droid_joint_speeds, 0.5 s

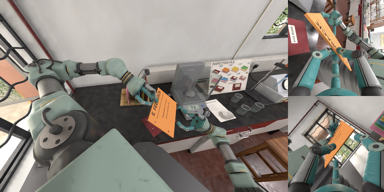R joints 43 6 -53 55 -55 102 -134, 443 103 1104, -38 80 47, -20 43 -88, 69, tips 0 -8 147, 52 29 147, -52 29 147. L joints 98 93 -98 135 -66 51 -57, 343 231 1184, 25 -80 -54, 23 -50 84, 0, tips 0 10 146, 5 -5 146, -5 -5 145. Torso joints 491. Base. Head 43 45. Camera 85 58 1529, 51 48 -71, 68 -73 0

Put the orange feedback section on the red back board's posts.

[-0.05, -0.08, 0.03, 0.23, 0.04, -0.32, 0.23, 0.51, 0.000, 0.000, 0.000, 0.000, 0.000, 0.000, 0.000, 0.000, 0.000, 0.00, 0.00, 0.00, 0.00, 0.00, 0.00, 0.01, 0.83, 0.000, 0.000, 0.000, 0.000, 0.000, 0.000, 0.000, 0.000, 0.000, 0.000, 0.000, 0.000, 0.000, 0.00, 0.00]
